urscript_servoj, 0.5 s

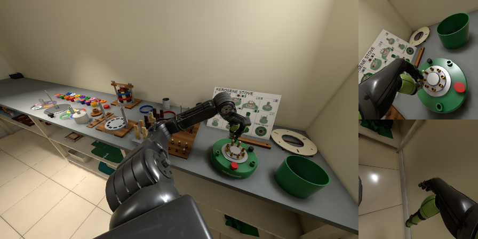R joints -24 13 -1 74 0 -19 0, 224 -325 511, -10 -20 -97, 99 7 -12, 96, tips 15 -12 123, 21 106 124, 4 106 125, -13 107 122, -28 104 102. L joints 32 60 -10 113 56 -89 25, 476 371 1034, 0 0 -100, -100 0 0, 3, tips 15 -37 124, 24 -55 125, 6 -55 125, -10 -43 56, -22 -42 51. Torso joints 451. Base. Head 66 35. Camera 55 82 1437, 33 75 -57, 92 -40 0
servoj([-0.4272, 0.2236, -0.0102, 1.2957, 0.0083, -0.3330, 0.0016]) # right
rq_move(0) # right
set_thumb([0.015, -0.012, 0.123]) # right
set_index([0.021, 0.106, 0.124]) # right
set_middle([0.004, 0.106, 0.125]) # right
set_ring([-0.013, 0.107, 0.122]) # right
set_little([-0.028, 0.104, 0.102]) # right
servoj([0.5550, 1.0426, -0.1745, 1.9680, 0.9833, -1.5454, 0.4276]) # left
rq_move(247) # left
set_thumb([0.015, -0.037, 0.124]) # left
set_index([0.024, -0.055, 0.125]) # left
set_middle([0.006, -0.055, 0.125]) # left
set_ring([-0.010, -0.043, 0.056]) # left
set_little([-0.022, -0.042, 0.051]) # left
set_torso([0.451])
set_base([0.000, 0.000, 0.0000])
set_head([1.1575, 0.6097])

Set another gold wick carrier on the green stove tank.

servoj([-0.4279, 0.2244, -0.0107, 1.2979, 0.0093, -0.3339, 0.0018]) # right
servoj([0.7329, 0.8645, -0.3529, 1.8136, 0.8515, -1.5366, 0.3842]) # left
rq_move(255) # left
set_thumb([0.015, -0.043, 0.122]) # left
set_index([0.023, -0.051, 0.124]) # left
set_middle([0.006, -0.051, 0.123]) # left
set_little([-0.021, -0.042, 0.051]) # left
set_base([0.000, 0.000, -0.0003])
